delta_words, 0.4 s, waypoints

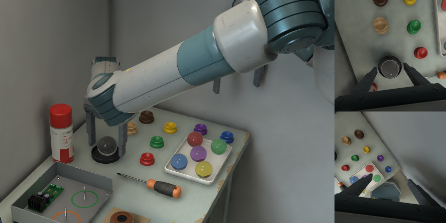R 251 809 1494, 0 100 0, 93 0 37, 128. L -135 971 1377, 0 100 0, 88 0 -47, 96. Camera 1784, 3 52 85, 100 -5 0

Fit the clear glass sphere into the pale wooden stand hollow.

R right 0 tipaway 0 L down 2 tipaway 0 close 40
